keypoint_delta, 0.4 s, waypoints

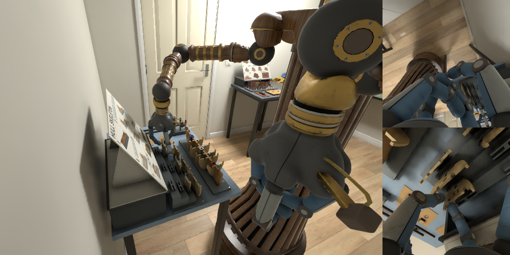R -130 535 797, -4 99 10, -92 0 -39, 12, tips 0 -16 179, 146 0 157, 0 16 179, -146 0 158. L 161 288 212, 1 100 0, -73 1 -68, 4, tips 0 17 166, -25 0 113, -1 -7 177, 15 0 151. Base. Camera 645, 2 49 87, 100 -4 0

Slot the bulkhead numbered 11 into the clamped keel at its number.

R500500500489500495511500504t500507500i500500500m500495500r500500500 L500500500496500497503500503t500501503i499500500m500499499r502500498 B500500500
